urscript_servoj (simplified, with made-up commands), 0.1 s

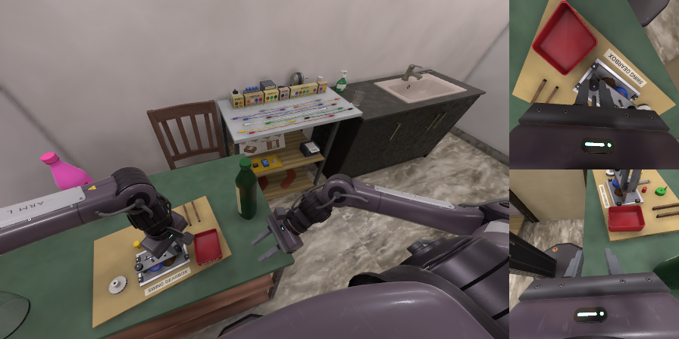R joints -3 69 -25 123 -52 11 28, 321 -131 91, 1 77 -64, 100 -1 0, 40. L joints 87 29 -106 102 -73 -6 20, 433 93 74, 0 0 -100, -61 79 0, 18. Torso joints 710. Base. Camera 129 -33 670, 62 -27 -73, -40 -92 0
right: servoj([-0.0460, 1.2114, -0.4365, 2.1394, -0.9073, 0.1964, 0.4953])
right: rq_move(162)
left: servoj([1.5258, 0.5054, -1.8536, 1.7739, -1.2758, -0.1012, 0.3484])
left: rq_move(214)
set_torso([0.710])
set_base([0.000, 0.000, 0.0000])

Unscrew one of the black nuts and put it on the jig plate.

right: servoj([-0.0470, 1.2234, -0.4249, 2.1544, -0.9071, 0.2019, 0.5122])
left: servoj([1.5654, 0.5043, -1.8762, 1.7885, -1.2673, -0.0721, 0.8257])
left: rq_move(233)
set_torso([0.704])
set_base([0.000, 0.000, -0.0003])
